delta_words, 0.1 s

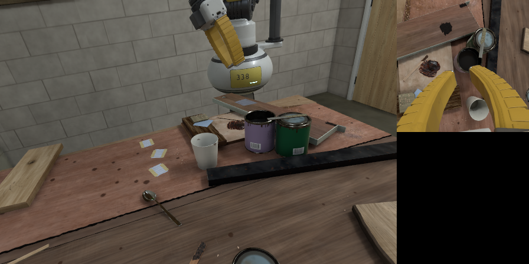R 84 139 629, 41 90 -13, 34 -28 -90, 25. Camera 380, -6 47 88, 99 12 0

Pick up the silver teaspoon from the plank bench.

R left 29 down 2 near 31 tipaway 1 cw 9 tipright 3 close 1
